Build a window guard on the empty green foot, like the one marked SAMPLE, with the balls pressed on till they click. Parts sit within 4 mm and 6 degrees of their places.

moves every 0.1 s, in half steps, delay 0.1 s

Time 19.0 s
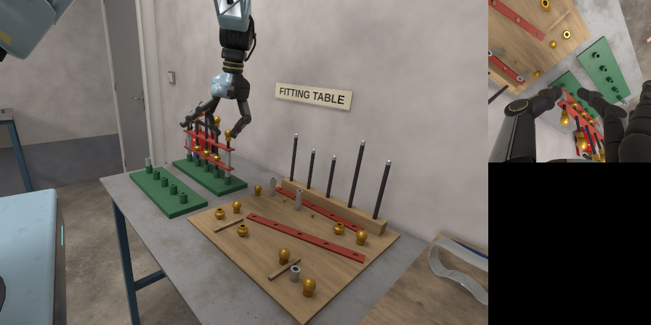C522 R491552451490599506401490500027t500473676i530625656m500524678r470625657e480429346

R619498503502500500500
R618498509502500502500
R618498515502500502500
R617498520
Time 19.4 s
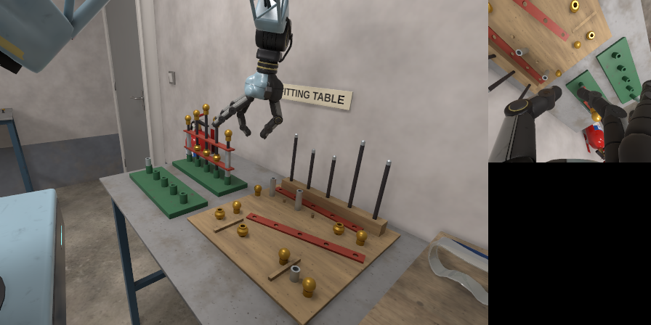C522 R518551452488599507401488500027t500473676i530625656m500524678r470625657e494438346

R617500522502500500500
R615502522
R617508522504500500500
R615514522504498500500
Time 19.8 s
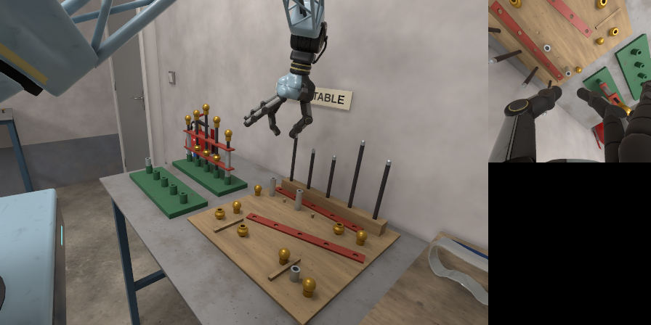C522 R538551456488599508401488500027t500473676i530625656m500524678r470625657e502446349

R609522520
R601530519502500500500
R570538513
R541538508
